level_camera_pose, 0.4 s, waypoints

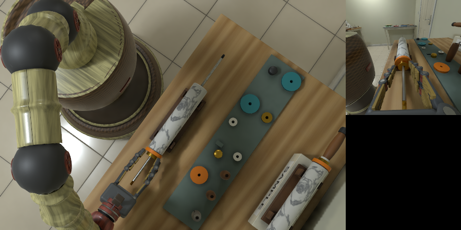R -81 1290 -19, 55 35 76, 81 0 -59, 46. Base. Camera 1352, -1 100 9, 100 1 0
R480823245555535576581500441046 B500500500

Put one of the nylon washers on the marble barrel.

R478812242555536576581499442037
